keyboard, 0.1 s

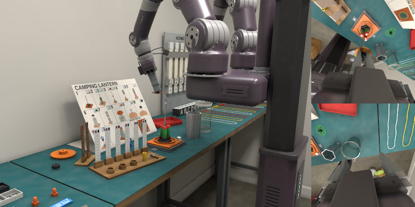R 286 153 1518, 0 100 0, 57 0 82, 94. L 11 154 1210, 37 93 -3, 7 0 100, 15. Base. Camera 407, 0 18 98, 100 -2 0

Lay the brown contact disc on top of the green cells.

L> d4 f2 x15
